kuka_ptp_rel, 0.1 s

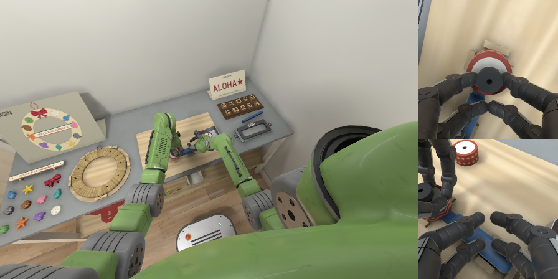R joints 0 -31 61 52 54 -59 49, 545 -80 62, 55 47 -69, 66 -76 0, 5, tips 18 -11 146, 18 10 147, -18 11 146, -18 -12 147. L joints -21 16 25 55 140 118 5, 537 18 63, 0 0 -100, 92 40 0, 24, tips 19 21 147, 18 -19 147, -18 -7 142, -18 7 143. Torso joints 800. Base. Camera 97 -23 832, 50 -17 -85, -33 -94 0

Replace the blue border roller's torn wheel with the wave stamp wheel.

R: GRIP(5.6)
L: PTP_REL {A1 -0.06, A2 -1.93, A3 1.79, A4 0.46, A5 0.23, A6 -0.23, A7 -12.27}
L: GRIP(8.6)
